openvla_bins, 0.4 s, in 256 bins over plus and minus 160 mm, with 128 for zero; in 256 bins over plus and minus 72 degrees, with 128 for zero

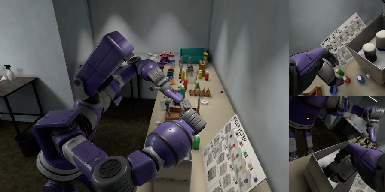R 115 221 811, 5 90 43, -30 -40 87, 45, tips 15 17 124, 24 77 125, 6 77 125, -10 41 65. L 160 88 1067, 4 90 44, -94 -11 32, 45, tips 15 -16 124, 24 -77 125, 6 -77 126, -10 -40 66. Base. Camera 818, -4 -90 -43

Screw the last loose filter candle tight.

128 132 130 124 47 89 120 128 128 128 128 128 128 128 128 128 128 128 128 128 128 128 128 128 128 120 128 128 128 128 128 128 128 128 128 128 128 128 128 128 128
